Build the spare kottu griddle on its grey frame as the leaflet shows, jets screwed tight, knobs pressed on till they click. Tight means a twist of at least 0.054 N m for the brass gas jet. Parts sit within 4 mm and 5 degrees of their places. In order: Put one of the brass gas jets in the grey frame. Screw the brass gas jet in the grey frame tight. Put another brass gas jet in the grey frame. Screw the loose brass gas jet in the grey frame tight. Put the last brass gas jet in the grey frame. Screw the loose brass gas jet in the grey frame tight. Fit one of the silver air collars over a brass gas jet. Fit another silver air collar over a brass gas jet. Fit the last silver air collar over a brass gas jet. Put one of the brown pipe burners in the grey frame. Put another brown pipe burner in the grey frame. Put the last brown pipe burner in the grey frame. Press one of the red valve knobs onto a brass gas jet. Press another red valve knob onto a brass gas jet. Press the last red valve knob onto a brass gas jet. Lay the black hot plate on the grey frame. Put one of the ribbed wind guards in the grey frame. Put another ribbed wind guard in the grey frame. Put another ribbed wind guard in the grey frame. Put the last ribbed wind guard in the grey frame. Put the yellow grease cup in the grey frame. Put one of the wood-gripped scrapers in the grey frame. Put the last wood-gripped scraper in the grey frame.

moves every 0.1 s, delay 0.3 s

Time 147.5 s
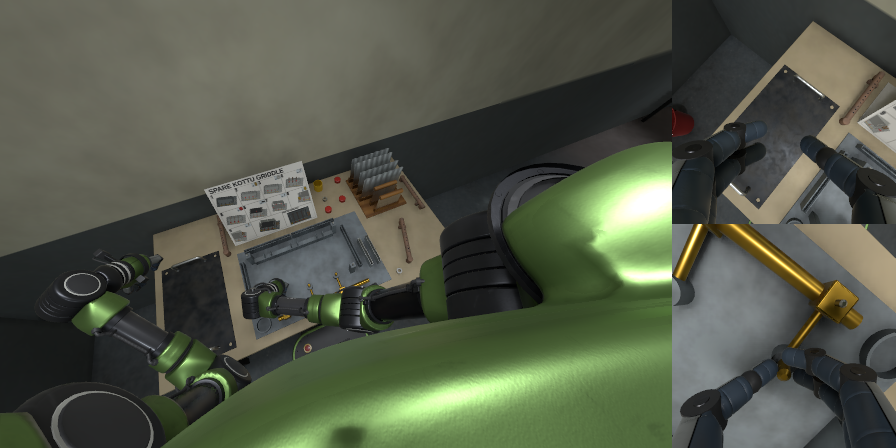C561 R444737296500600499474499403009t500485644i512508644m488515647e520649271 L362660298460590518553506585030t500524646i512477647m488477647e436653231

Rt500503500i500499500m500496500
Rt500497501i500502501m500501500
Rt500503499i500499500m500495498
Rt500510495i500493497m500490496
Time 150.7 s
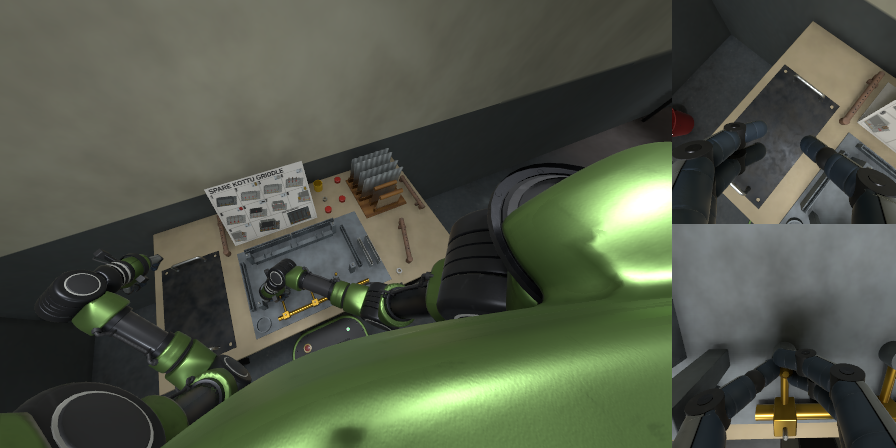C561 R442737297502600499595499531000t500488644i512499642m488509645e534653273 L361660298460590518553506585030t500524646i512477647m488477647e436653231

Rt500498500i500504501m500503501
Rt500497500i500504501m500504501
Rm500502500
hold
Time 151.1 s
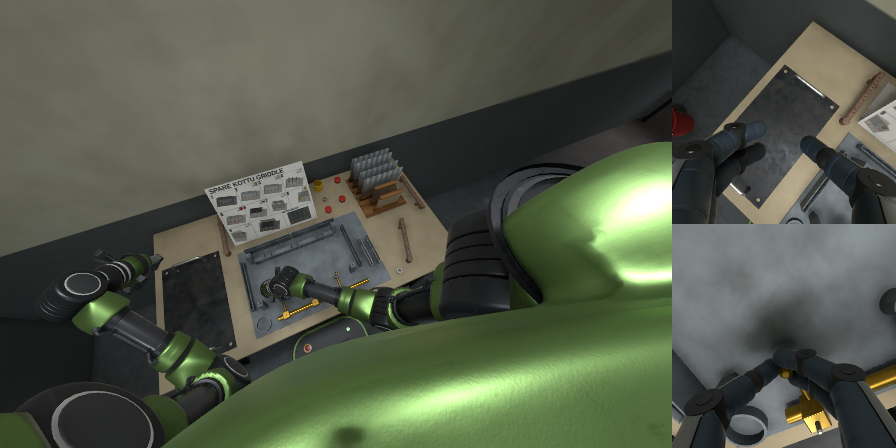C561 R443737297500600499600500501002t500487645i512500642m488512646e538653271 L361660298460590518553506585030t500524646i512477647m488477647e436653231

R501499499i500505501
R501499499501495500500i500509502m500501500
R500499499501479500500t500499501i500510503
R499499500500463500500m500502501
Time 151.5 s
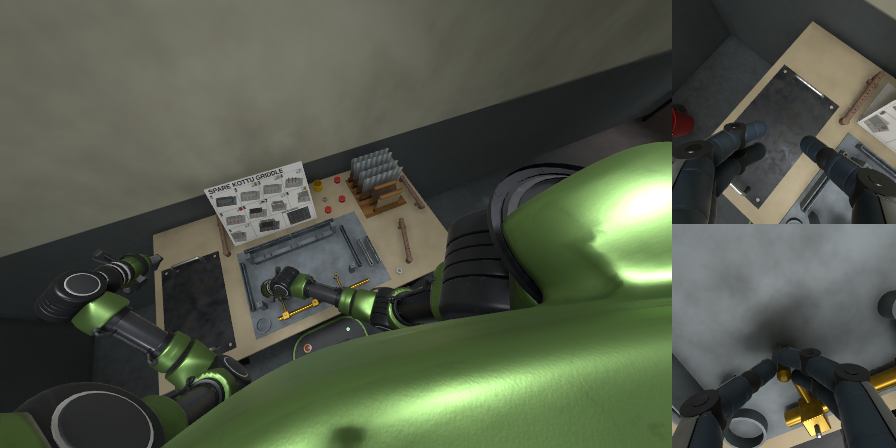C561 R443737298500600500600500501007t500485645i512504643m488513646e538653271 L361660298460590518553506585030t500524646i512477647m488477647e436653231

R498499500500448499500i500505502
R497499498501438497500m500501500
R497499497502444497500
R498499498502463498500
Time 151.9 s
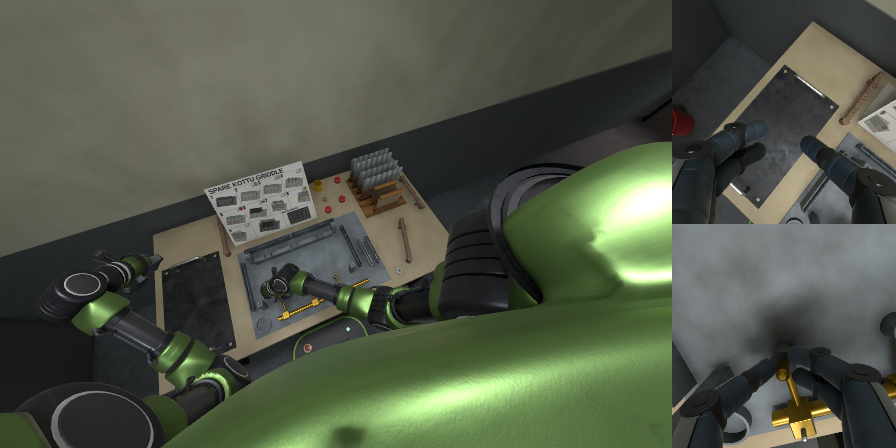C561 R442737298501600500594499535013t500484645i512513646m488515647e534653273 L361660298460590518553506585030t500524646i512477647m488477647e435653231

hold
Ri500501500
hold
R501499500
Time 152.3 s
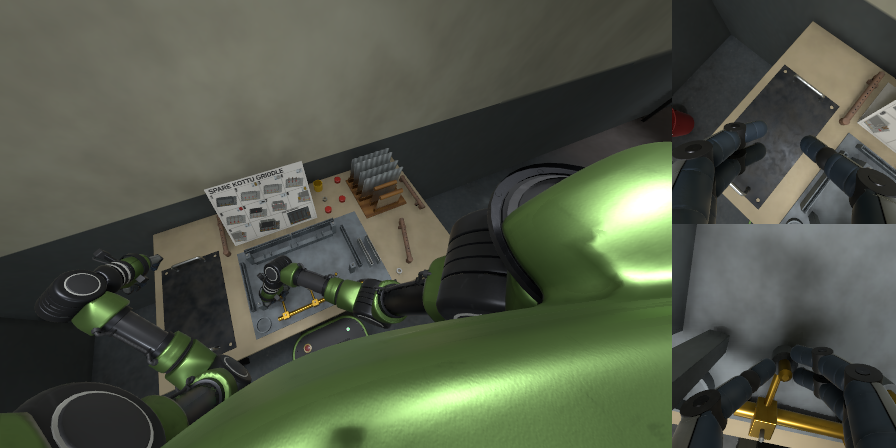C561 R442737297502600504565496576014t500484646i512515646m488515646e527651276 L361660297460590518553506585030t500524646i512477647m488477647e436653231

Rt500503499i500498500m500498500
R500499499500501499500t500512495i500491497m500491497
Rt500504498i500497499m500497499
Rt500510496i500492497m500492497
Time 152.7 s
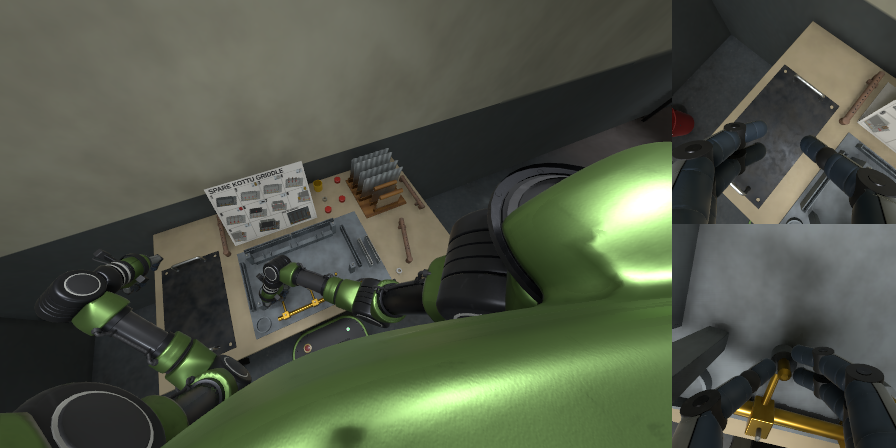C561 R441737297503600504565496576014t500484645i512515646m488515646e526651276 L361660298460590518553506585030t500524646i512477647m488477647e436653231

Rt500520490i500486494m500484493
Rt500521489i500485493m500482492
Rt500515493i500493497m500485494
Rt500517491i500496498m500482492
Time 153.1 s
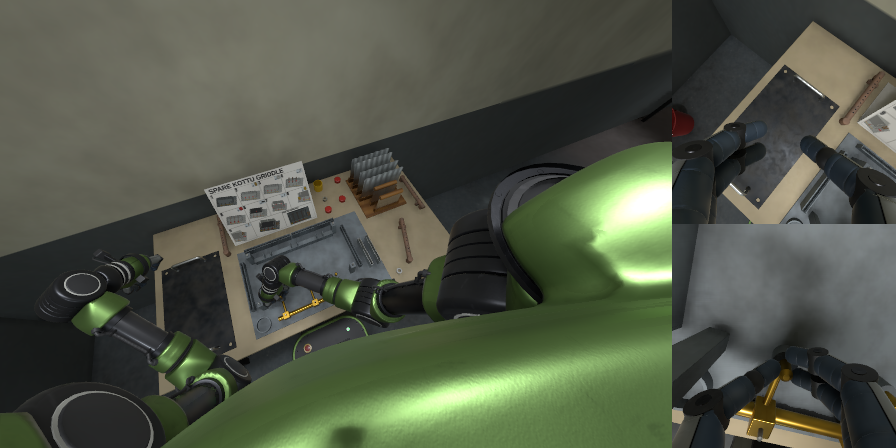C561 R442737297504600504565495576002t500490643i512506643m488512646e526651276 L361660297460590518553506585030t500524646i512477647m488477647e436653231

Rt500519490i500495498m500480491
R502499501499504501500t500522487i500493496m500477489
R503499501498511502500t500525485i500491495m500475488
R503498502498518502500
R503498502498523502500i500492496m500474487
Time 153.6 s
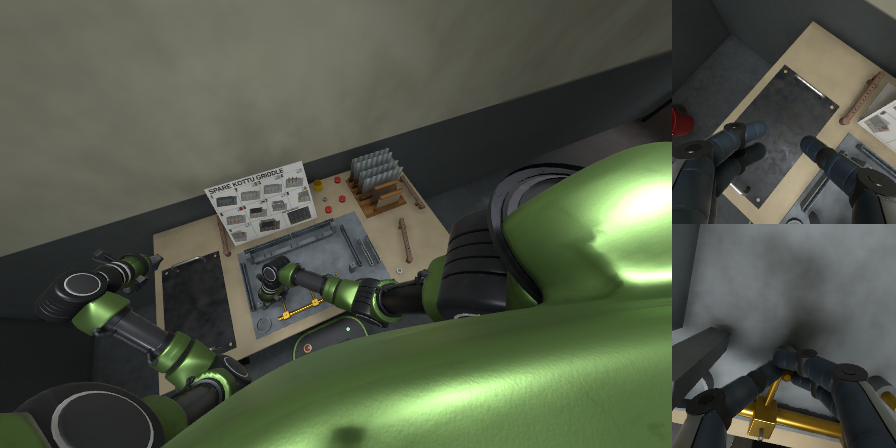C561 R442737297503600503566495575000t500491643i512499640m488512646e526651277 L362660298460590518553506585030t500524646i512477647m488477647e436653231

R503498502499524502500t500525485i500492496
R503499501499524502500
R503499501500520502500
hold
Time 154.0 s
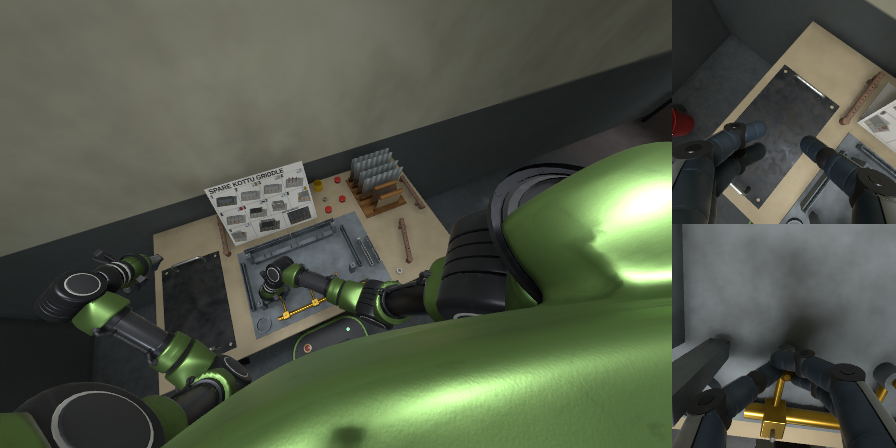C561 R442737297502600500581498558000t500491643i512497640m488512646e530652275 L362660298460590518553506585030t500524646i512477647m488477647e436653231

R503499500500506501500
hold
hold
hold
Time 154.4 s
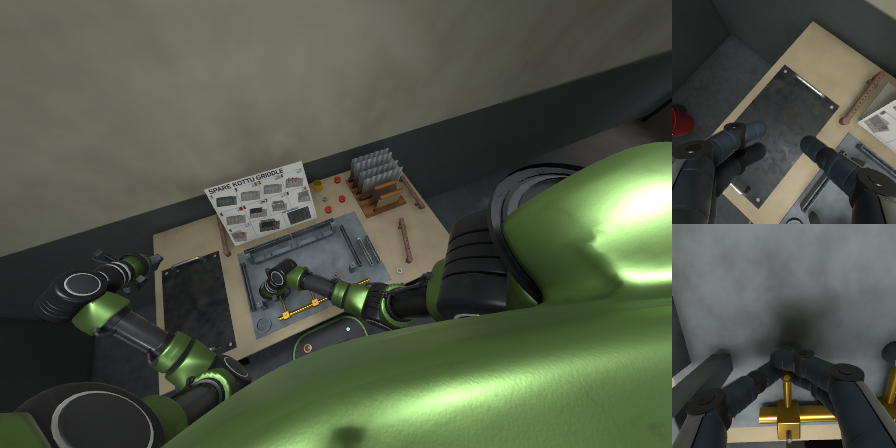C561 R442737297500600500590500544000t500491643i512497640m488512646e533652274 L361660298460590518553506585030t500524646i512477647m488477647e436653231

Rt500513494i500496498m500486495
Rt500500501i500499500m500499500
Rt500499500i500501500m500501500
Rt500498500i500503500m500503500
Rt500498499i500504500m500504500
Rt500495500i500511502m500505500
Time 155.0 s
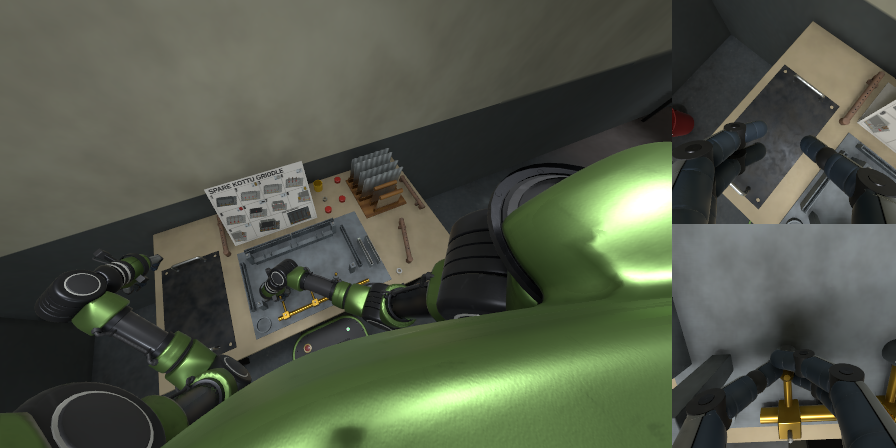C561 R442737297500600500590500543000t500489644i512497641m488513646e533652274 L361660298460590518553506585030t500524646i512477647m488477647e436653231

Rt500493501i500514504m500503500
Rt500492501i500514505
Rt500497501i500510504
Rt500499501i500507502
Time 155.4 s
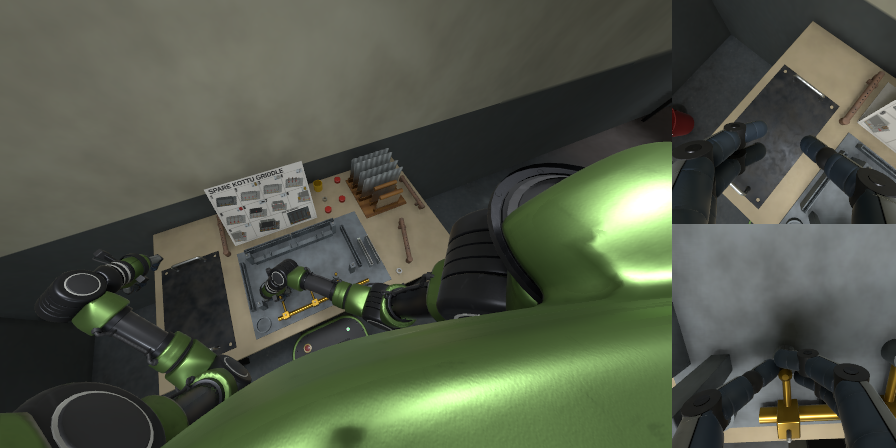C561 R442737297500600500590500543008t500485644i512504641m488517646e533652273 L361660298460590518553506585030t500524646i512477647m488477647e436653231

R501492500i500504501
R501480500
R506470502t500493500i500508501m500508500
R514466505
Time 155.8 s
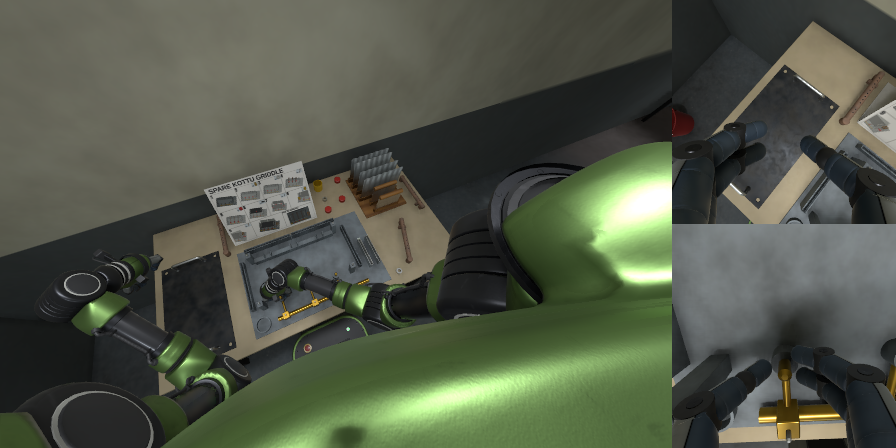C561 R442737297500600500590500543020t500480645i512517646m488518646e533652273 L361660298460590518553506585030t500524646i512477647m488477647e436653231

R529470513
R546477521
R560485528m500501500
R568489531i500501500
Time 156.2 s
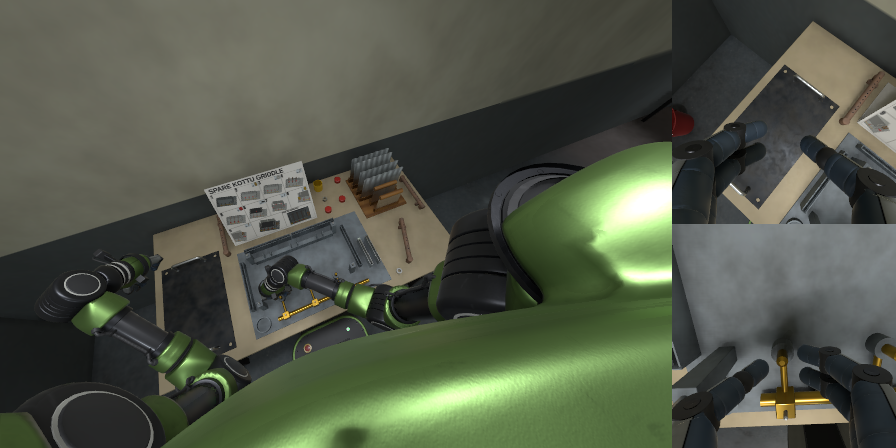C561 R445728299500600500590500543032t500475645i512523647m488524646e539653271 L361660298460590518553506585030t500524646i512477647m488477647e436653231

R570491531
R571491530
R572491528
R572490526501501499500
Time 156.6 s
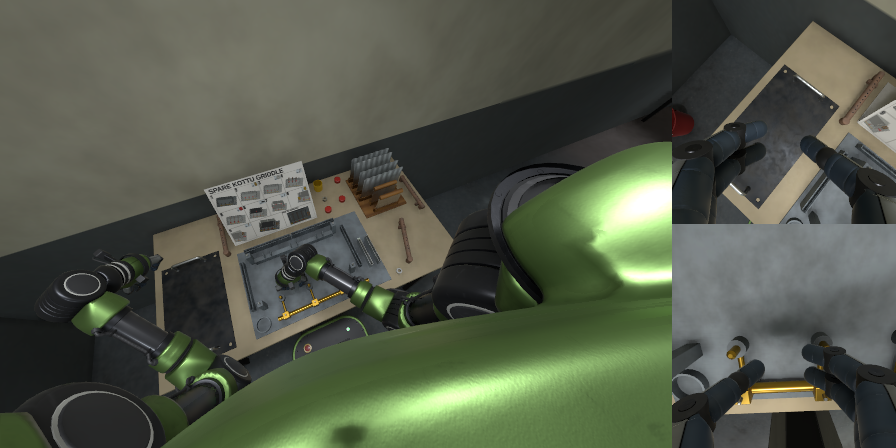C561 R464722308499600499590501543035t500473645i512525647m488526646e550653265 L361660298460590518553506585030t500524646i512477647m488477647e435653231

R573489524501505499500
R574488521500511498500
R575489519500516498500
R576491516500520498500
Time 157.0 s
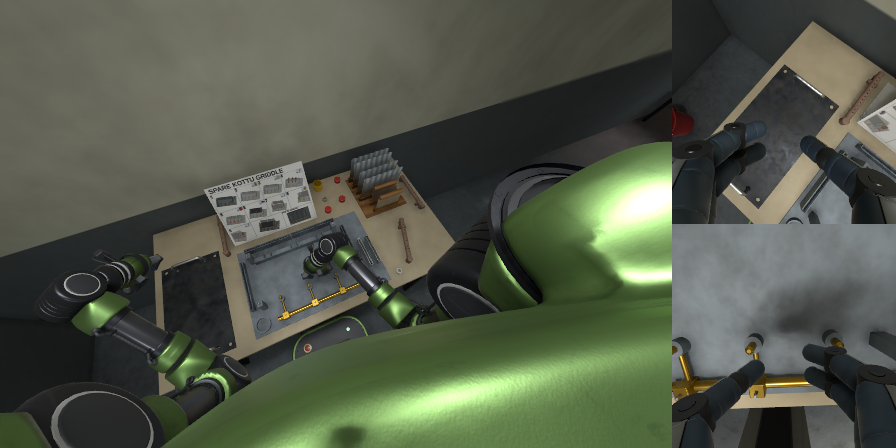C561 R488719318499600500591501542035t500473645i512525647m488526646e555652255 L361660298460590518553506585030t500524646i512477647m488477647e435653231

R576493513501523499500
R577496510500525499500
R577499508500526499500
R578504506500527498500
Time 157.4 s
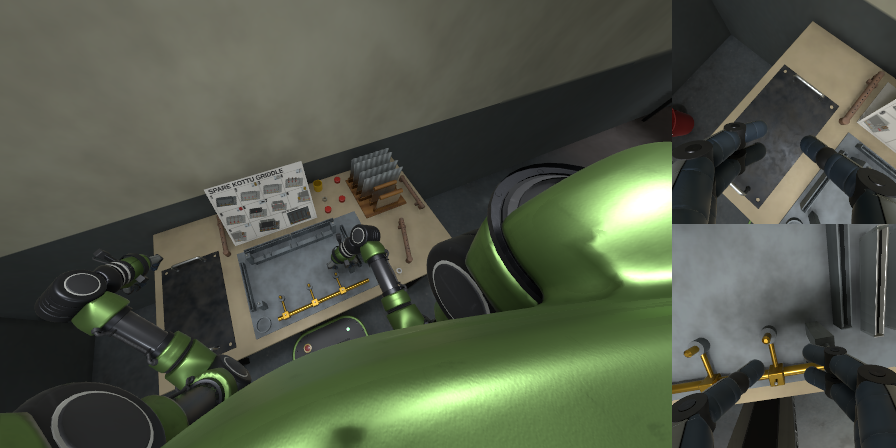C561 R513715325499600499597501525035t500473645i512525647m488526646e551651245 L361660298460590518553506585030t500524646i512477647m488477647e435653231

R578509503500526498500
R577515500500525498500
R574523499500523498500
R570532497500521498500
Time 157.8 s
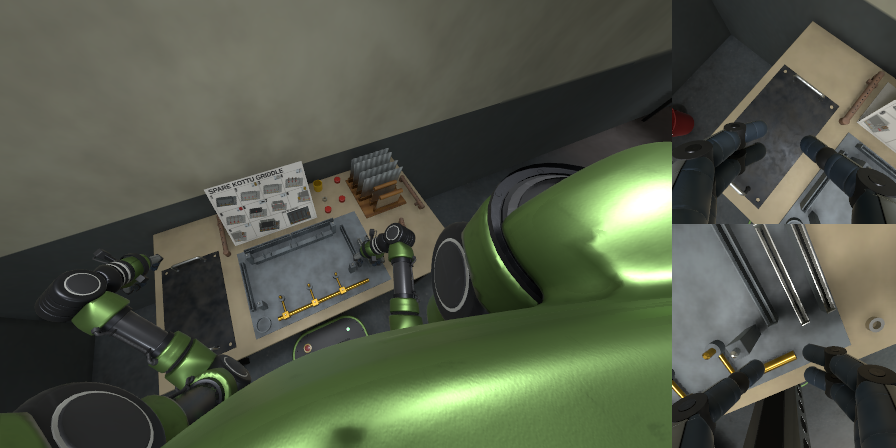C561 R539715328499600500600501494035t500473645i512525647m488526646e540650243 L361660298460590518553506585030t500524646i512477647m488477647e435653231

R558537497500517498500
R542538496
R525531497
R512519498500501499500
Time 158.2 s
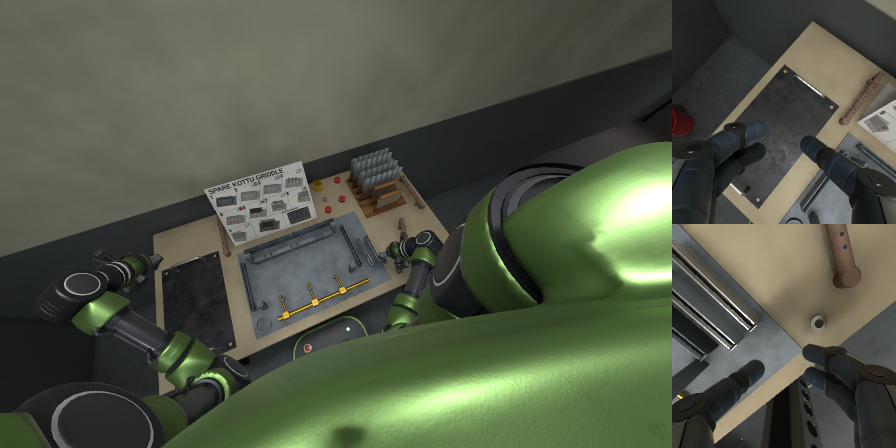C561 R563723327499600500595501468035t500473645i512525647m488526646e535651251 L361660298460590518553506585030t500524646i512477647m488477647e435653231

hold
hold
hold
hold
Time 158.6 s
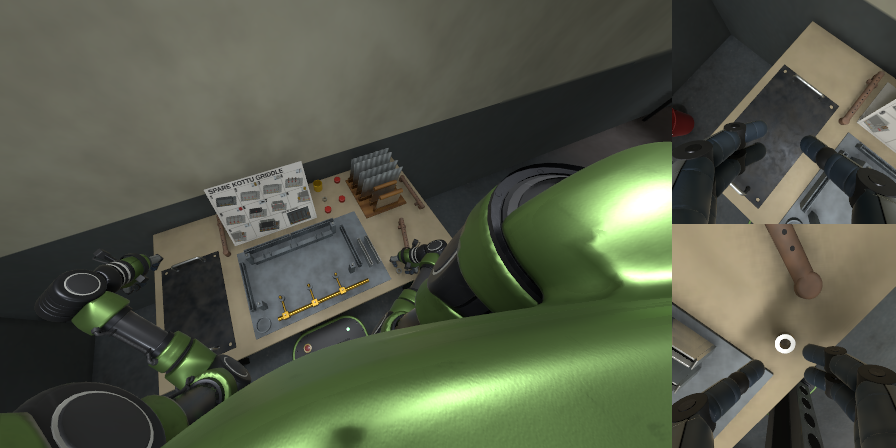C561 R571732327500600500593500463035t500473645i512525647m488526646e536652255 L361660298460590518553507585030t500524646i512477647m488477647e435653231

R500512501
R500524502501500500500t500504500i500495500m500496500
R500533502t500505500m500495500
R500533501i500494500
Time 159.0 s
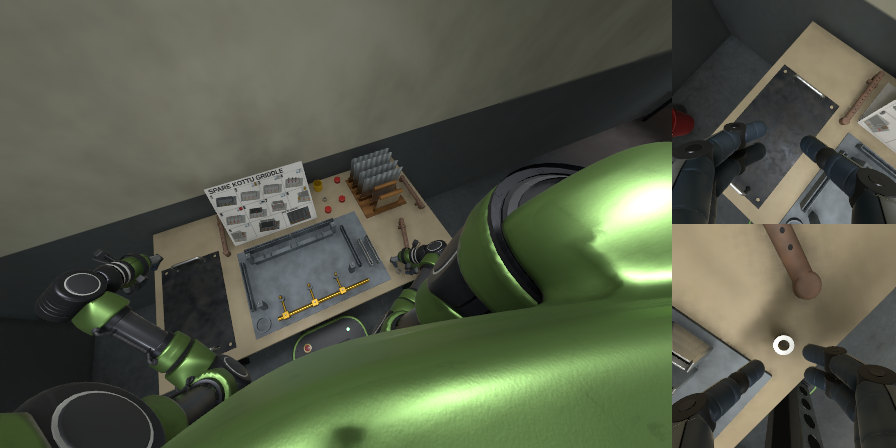C561 R571733327500600500593499463035t500473645i512525647m488526646e537652256 L361660298460590518553507585030t500524646i512477647m488477647e435653231

R500523500t500505500i500494500m500495500
R501511499t500505500i500494500m500495500
Rt500505500i500494500
Rt500505500i500494500m500495500
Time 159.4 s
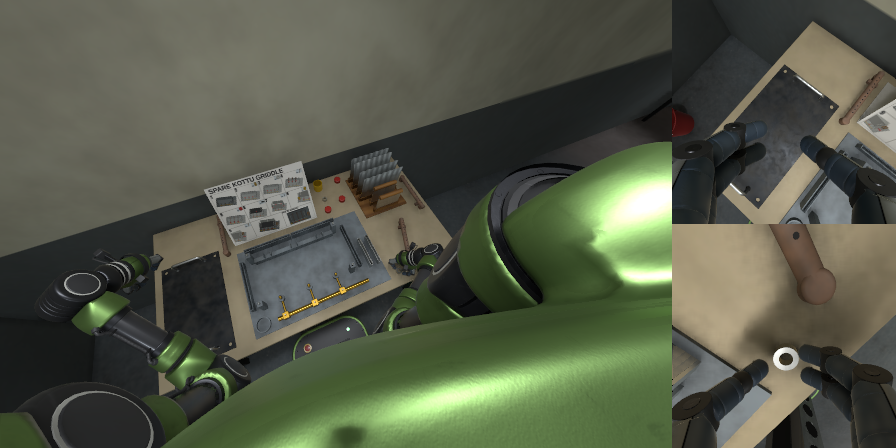C561 R571743328500600500593500463025t500478645i512520647m488521646e539653259 L361660298460590518553507585030t500524646i512477647m488477647e435653231

Rt500501500i500499500m500499500
Rt500504498i500497498m500497499
R500501499t500508496i500494497m500494497
Rt500511496i500492497m500491497
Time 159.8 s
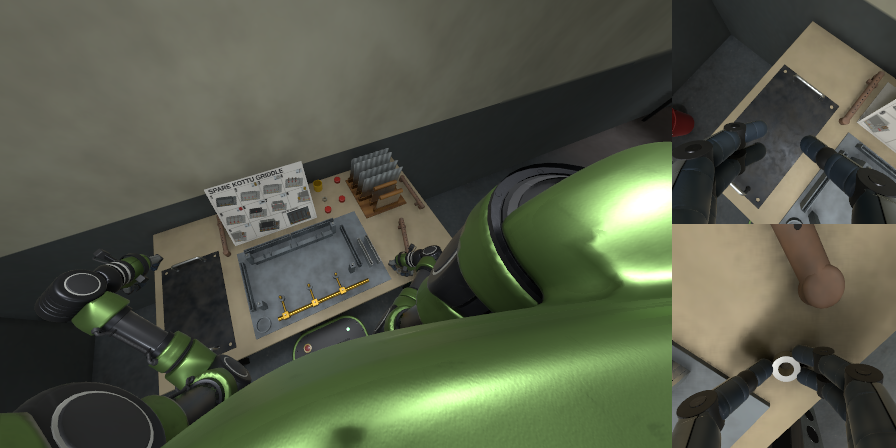C561 R571745328501600501593500463018t500482646i512515647m488518647e539653259 L361660298460590518553506585030t500524646i512477647m488477647e435653231

hold
R500498499t500509497
R499486500
R495473502
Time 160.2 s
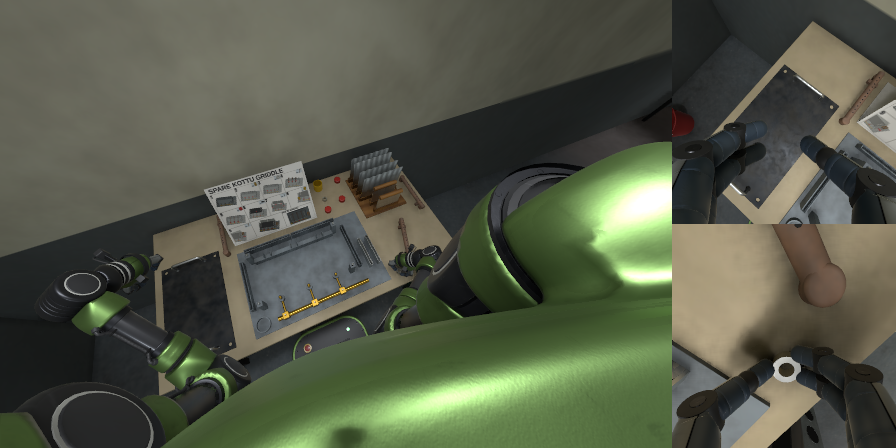C561 R571745328501600500593500463016t500483645i512515646m488517646e539653259 L361660298460590518553507585030t500524646i512477647m488477647e435653231

R481463509
R465462516
R447468522
R435475526
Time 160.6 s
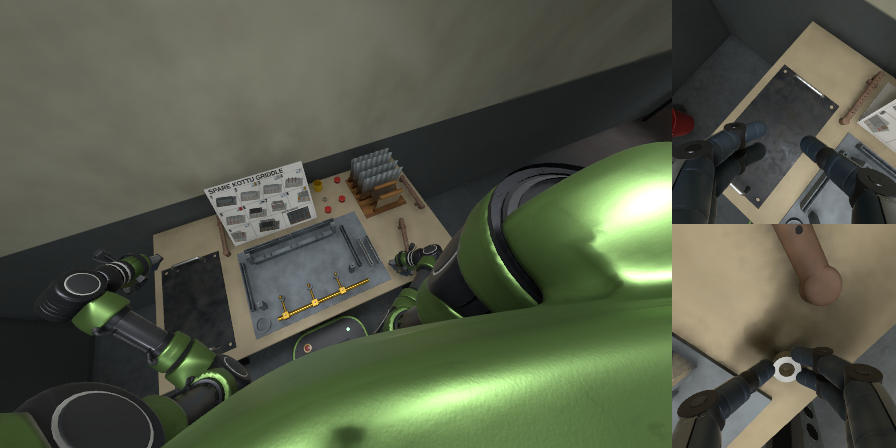C561 R570739328501600500593500463015t500483645i512515646m488517646e538652256 L361660298460590518553507585030t500524646i512477647m488477647e435653231

R427483525500500501500
R423487523
R421490517
R419492510
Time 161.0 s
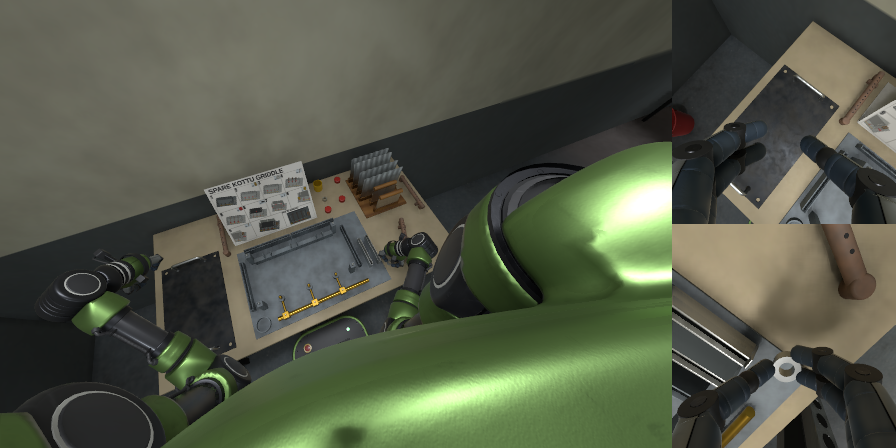C561 R553729336502600500593499463015t500483645i512515646m488517646e541652250 L361660298460590518553507585030t500524646i512477647m488477647e435653231

R420495498
R422497484
R432502466
R444507452500499502500
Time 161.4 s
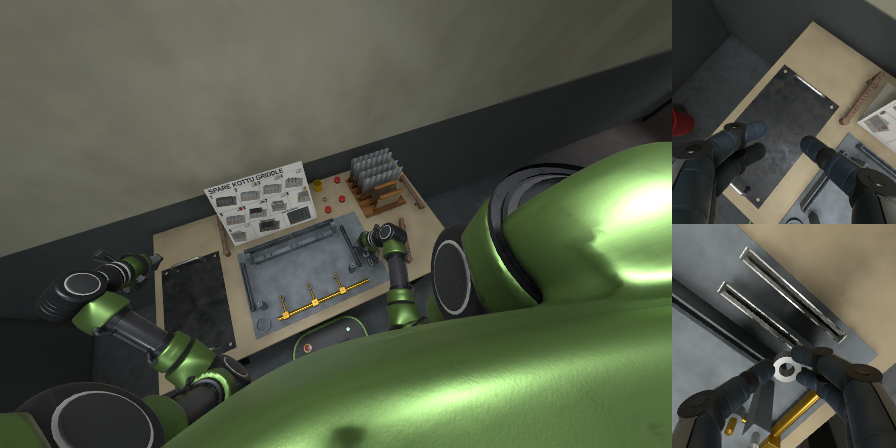C561 R526726341502600499593498463015t500483645i512515646m488517646e548652251 L361660298460590518553507585030t500524646i512477647m488477647e435653231

R464514450
R480517457
R493514473
R498508487
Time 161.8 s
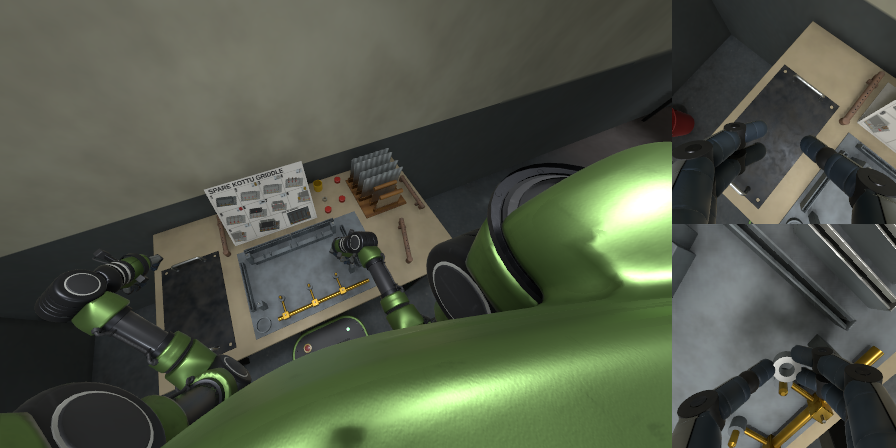C561 R503727330501600500593499463015t500483645i512514646m488517646e557651247 L361660298460590518553507585030t500524646i512477647m488477647e436653231

hold
hold
hold
R501505500501501501500
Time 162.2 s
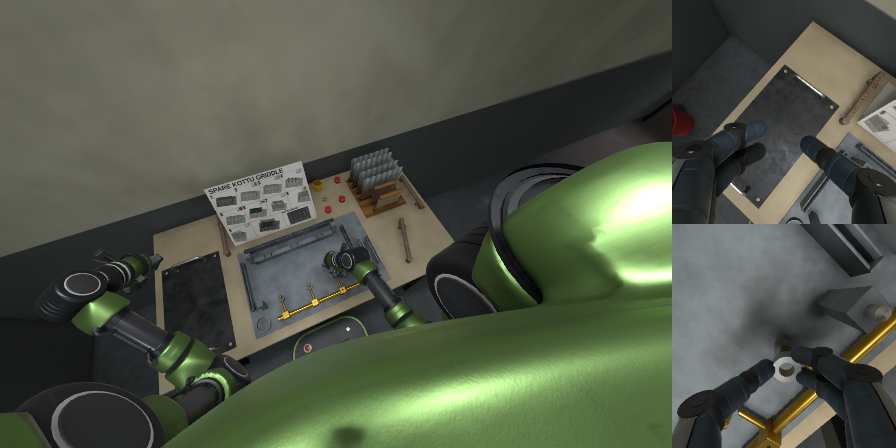C561 R499731321500600500593500464015t500483645i512515646m488517646e560650246 L361660298460590518553507585030t500524646i512477647m488477647e435653231

R501510500
R501514500 L501499499
R501514500
R500514500
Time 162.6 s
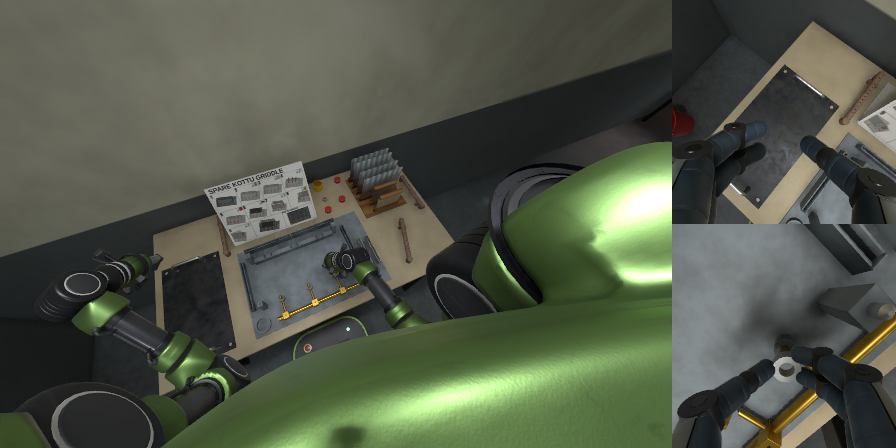C561 R500732321500600500593500463015t500483645i512515646m488517646e561650246 L361660298460590518553507585030t500524646i512477647m488477647e435653231

R501514499
R500510499
hold
hold
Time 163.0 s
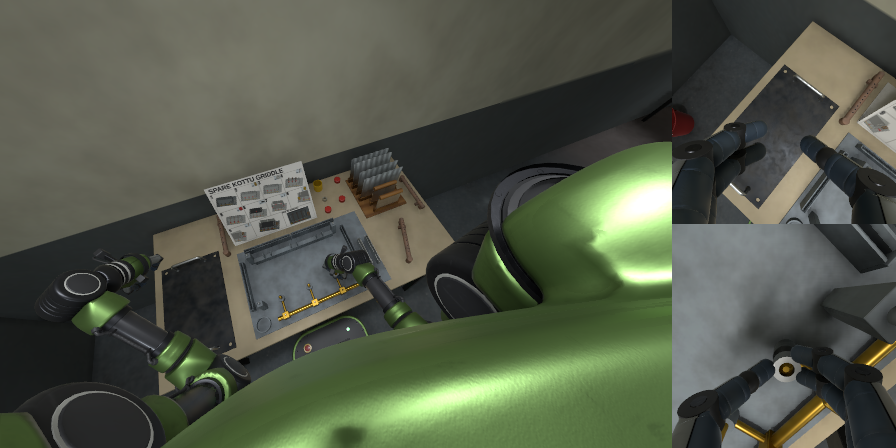C561 R499737322499600500593501463015t500483645i512515646m488517646e560650247 L361660298460590518553507585030t500524646i512477647m488477647e435653231

hold
hold
R500500500
Rt500508497m500491497
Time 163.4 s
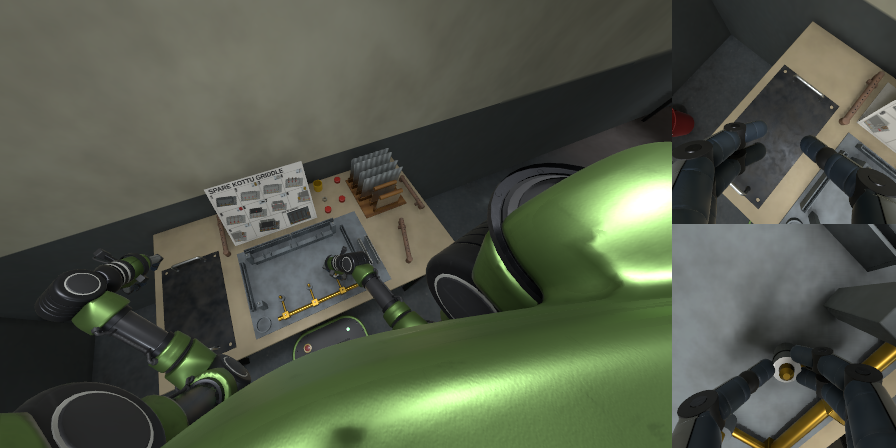C561 R499738322499600501593501463015t500483645i512514646m488517646e559650248 L361660298460590518553506585030t500524646i512477647m488477647e435653231

hold
hold
R501500499
hold
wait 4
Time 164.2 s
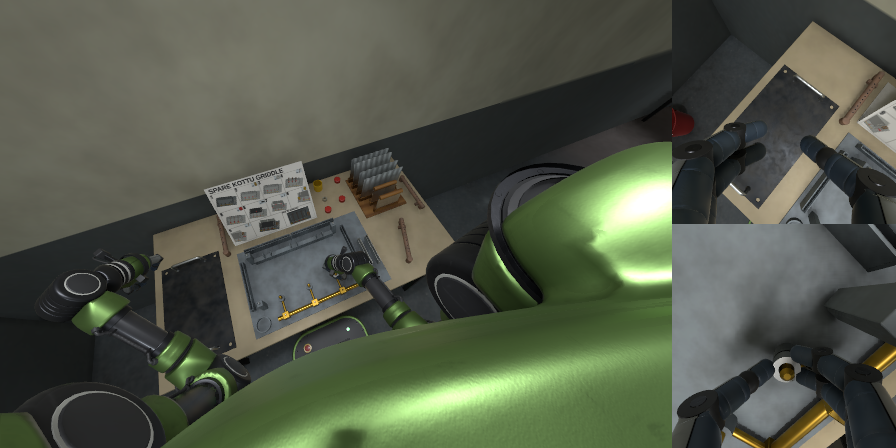C561 R499738322499600500593501463015t500483645i512514646m488517646e559650247 L361660298460590518553507585030t500524646i512477647m488477647e435653231

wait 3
Rt500507498i500495498m500492497
Rt500503499i500498499m500497499
Rt500499500i500501500m500501500
Rt500498500i500502500m500502500
Rt500497500i500503500m500503500
Rt500497500i500505500m500504500
Rt500495500i500508500m500505500
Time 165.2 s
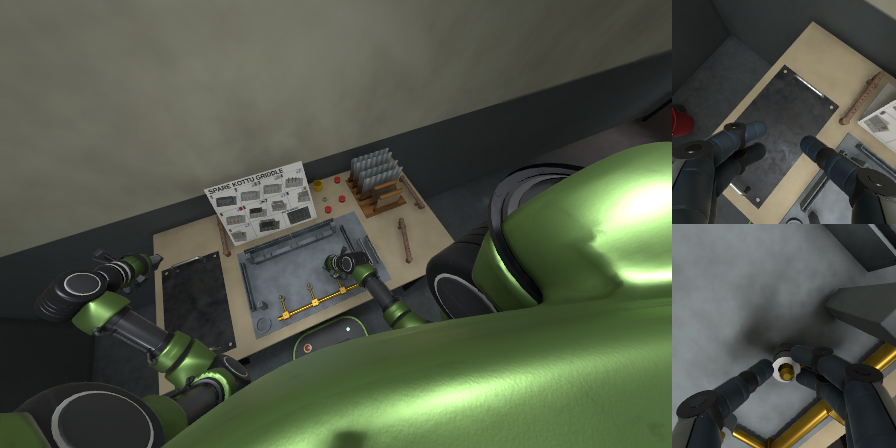C561 R499738322499600500593501463018t500481645i512515646m488518646e559650247 L361660298460590518553507585030t500524646i512477647m488477647e435653231

hold
Rm500502500
hold
R501498499
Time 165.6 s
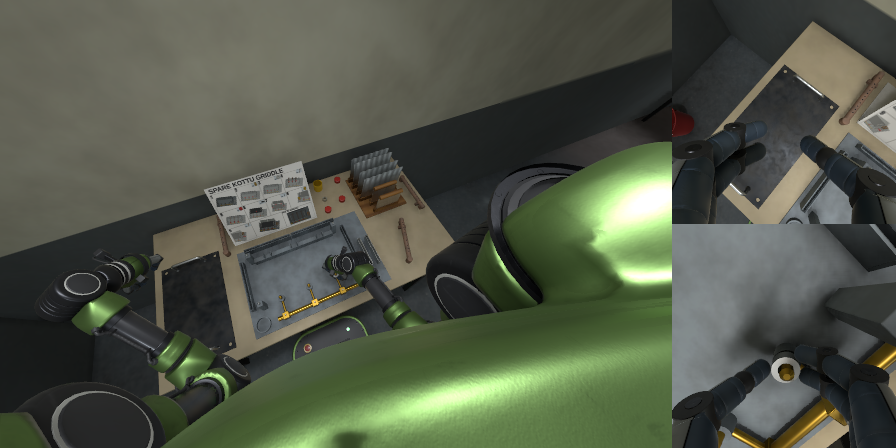C561 R499738322499600500593501463027t500477645i512521646m488522646e559650247 L361660298460590518553507585030t500524646i512477647m488477647e435653231

R501491499
R501481499t500498500i500502500m500502500
R501467499
R501456499
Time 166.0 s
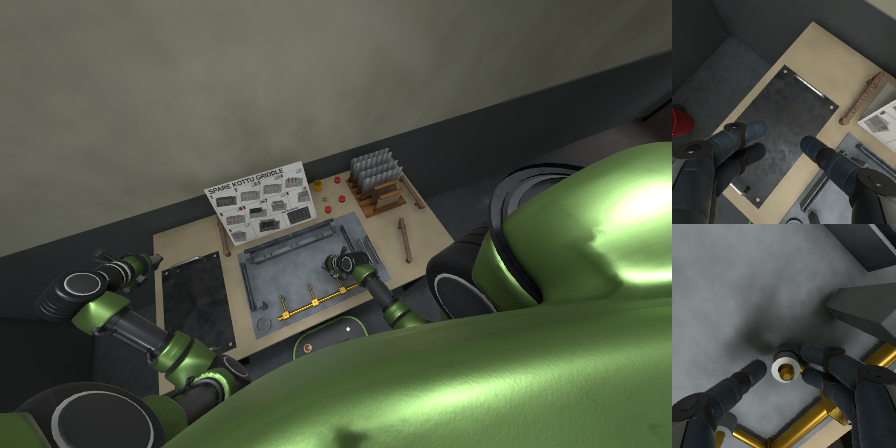C561 R500738322499600500593501463031t500475645i512524646m488523646e560650247 L361660298460590518553507585030t500524646i512477647m488477647e435653231

R501447499
R500441499
R501445499500500499500
R501455499
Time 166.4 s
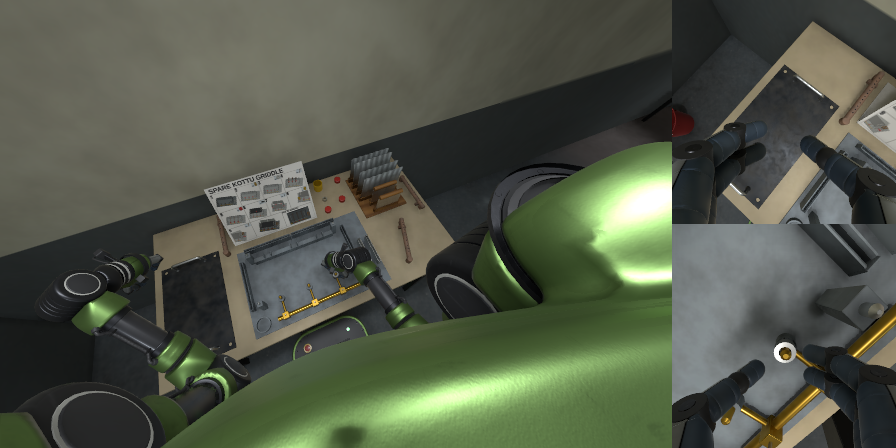C561 R499724322499600501593501463035t500474645i512526646m488525646e562649244 L361660298460590518553507585030t500524646i512477647m488477647e435653231

R501472499
R501486499
hold
hold
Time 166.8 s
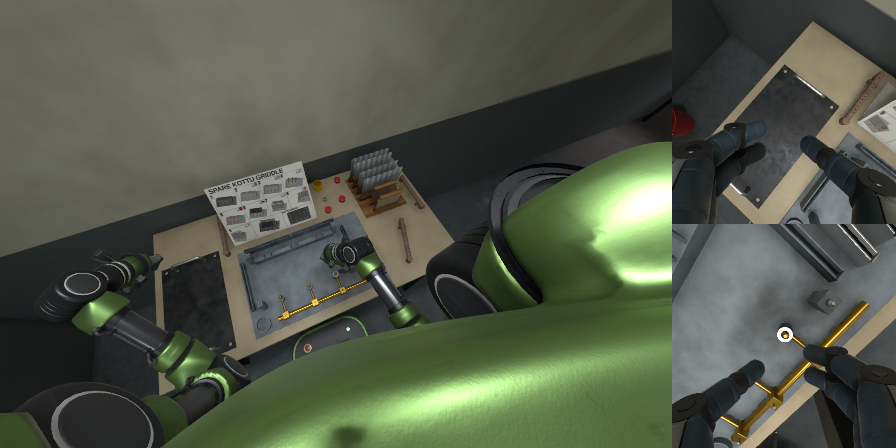C561 R500708322500600501593501463035t500474645i512526646m488525646e563648242 L361660298460590518553507585030t500524646i512477647m488477647e435653231

hold
B501498500
B506490500
B514477500
B521464500
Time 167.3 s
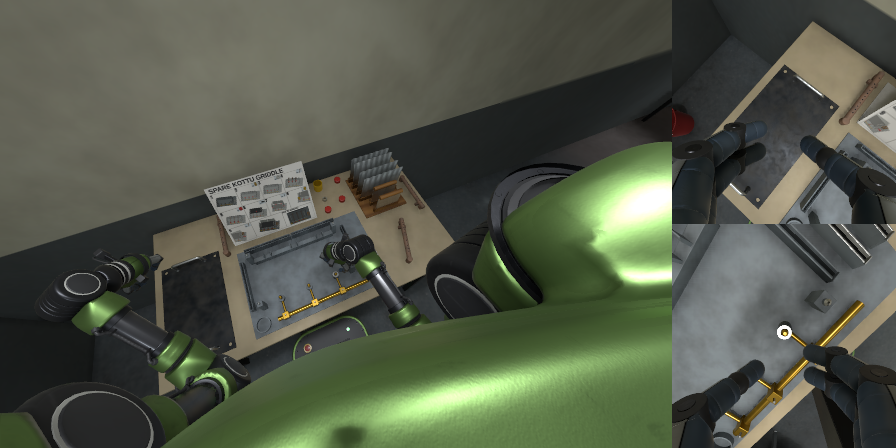C561 R500707321500600501593500463035t500474645i512526646m488525646e563648242 L361660298460590518553507585030t500524646i512477647m488477647e435653231

B527455500
B531449500
B532447500
B530450500
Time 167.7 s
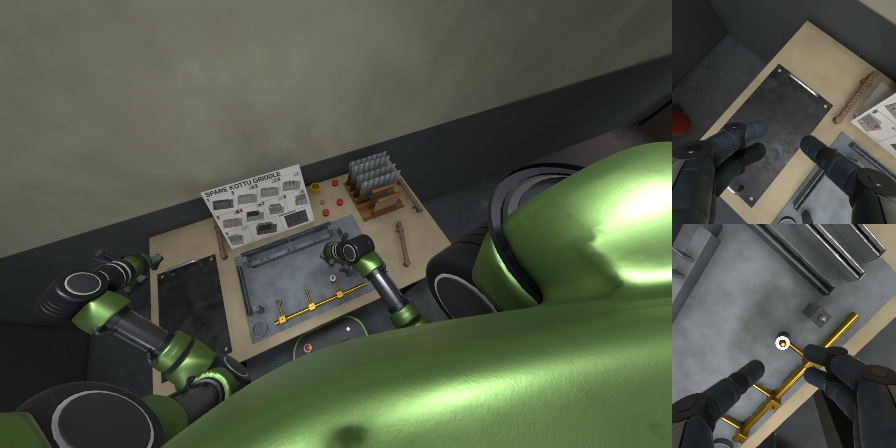C560 R501707323500600501593500463035t500474645i512526646m488525646e567648247 L363660299460590519553506585030t500524646i512477647m488477647e439653236

B525458500
B519468500
R497498495 B511482500
hold
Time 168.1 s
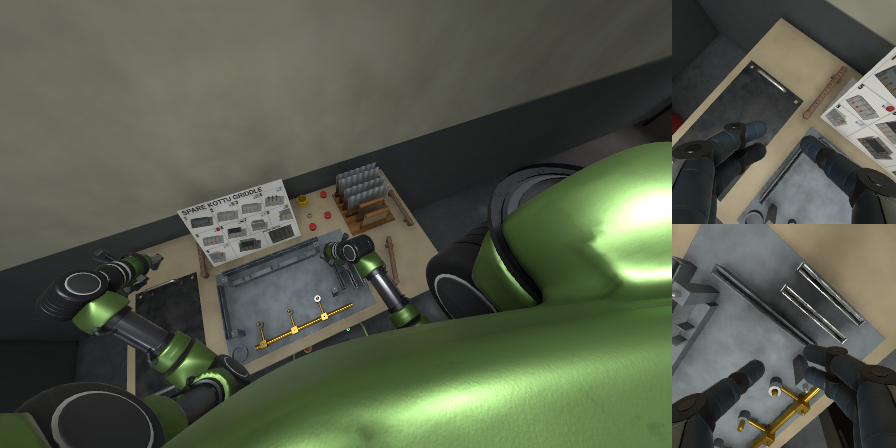C561 R499708321500600500593500463035t500474645i512526646m488525646e563648242 L361659297460590518553507585030t500524646i512477647m488477647e435653231

hold
hold
hold
hold
